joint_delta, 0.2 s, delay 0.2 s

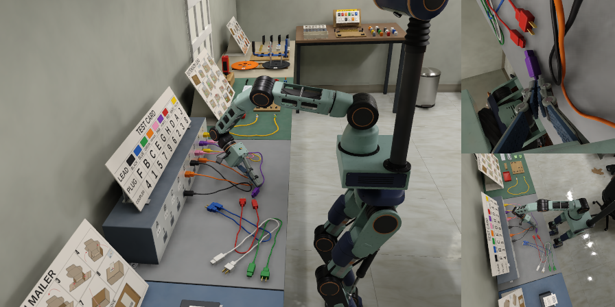R joints 5 75 -23 69 37 96 -94, 424 -37 30, -62 53 -58, 51 -30 -81, 1. Torso joints 388. Base. Camera 260 1380 968, 16 -86 -48, -99 -15 -7

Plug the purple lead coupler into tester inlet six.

R506490498498494507498516 B500500500
